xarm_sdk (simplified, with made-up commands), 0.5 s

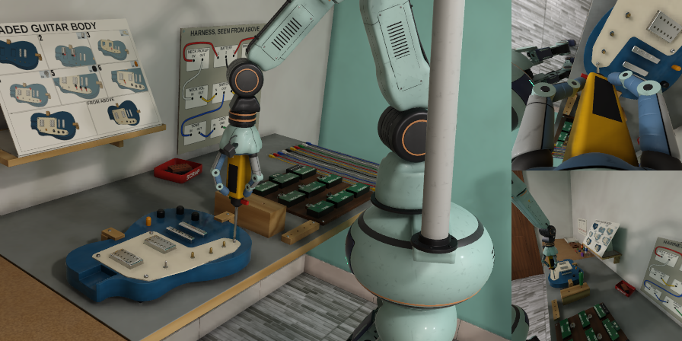R 333 125 137, -2 1 -100, 86 -51 -2, 39, tips 0 -25 145, 29 10 146, -23 15 146. Base. Camera 53 1299 626, 19 -92 -34, -97 -23 7
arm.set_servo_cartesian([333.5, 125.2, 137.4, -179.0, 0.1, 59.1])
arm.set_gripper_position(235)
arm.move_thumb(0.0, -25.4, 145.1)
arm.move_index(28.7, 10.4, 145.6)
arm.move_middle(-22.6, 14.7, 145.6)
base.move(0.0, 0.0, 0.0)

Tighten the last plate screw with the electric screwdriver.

arm.set_servo_cartesian([333.6, 125.4, 126.2, -178.9, 0.2, 59.1])
arm.set_gripper_position(145)
arm.move_thumb(0.0, -1.4, 133.1)
arm.move_index(-5.2, -2.6, 126.7)
arm.move_middle(7.0, -3.8, 125.6)
base.move(0.2, 0.1, 0.0)
